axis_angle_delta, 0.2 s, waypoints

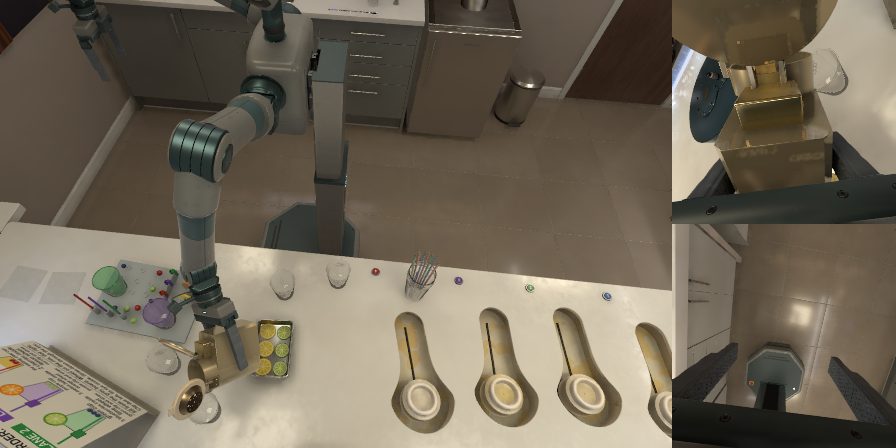R 621 2 396, 0 0 -100, 0 -100 0, 128. L 56 865 170, -33 65 -69, 76 -25 -60, 86. Base. Camera -222 1100 1202, 4 -55 -83, -100 -9 1

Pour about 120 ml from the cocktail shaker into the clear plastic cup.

right position: 0.0 0.0 0.0; rotation: 0.87 -0.49 0.10 0.1
left position: 4.3 0.2 1.1; rotation: -0.18 0.14 -0.97 11.3; gripper: 7.6
base: 0.0 0.0 0.0
